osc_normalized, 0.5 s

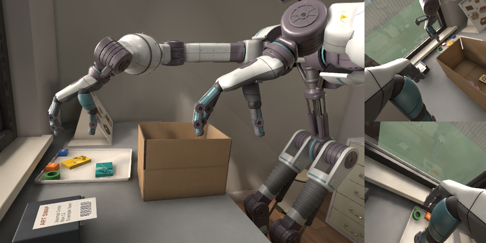R 917 8 966, -2 -2 -100, 98 -18 -2, 73, tips 21 11 153, 30 105 154, 5 105 155. L 556 292 1045, 1 -1 -100, -97 26 -1, 119, tips 21 14 152, 30 -130 154, 6 -130 155. Base. Camera 827 718 1177, -33 -91 -25, -95 32 7

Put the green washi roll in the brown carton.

[0.416, -0.137, -0.525, -0.013, -0.081, -0.086, -0.23, 0.000, 0.000, 0.000, 0.000, 0.000, 0.000, 0.000, 0.000, 0.000, 0.000, 0.000, 0.000, 0.000, 0.000, 0.000, -1.00, 0.000, 0.000, 0.000, 0.000, 0.000, 0.000, 0.000, 0.000, 0.000, 0.000, 0.000, 0.000]
